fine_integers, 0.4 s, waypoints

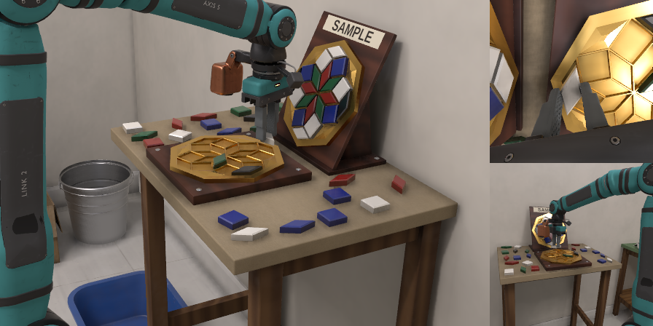R 621 166 66, 0 0 -100, -93 -36 0, 25. Camera -67 -995 579, 44 80 -40, 88 -48 1
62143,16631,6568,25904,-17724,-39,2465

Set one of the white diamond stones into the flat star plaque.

62165,16609,4422,25922,-17694,-31,0
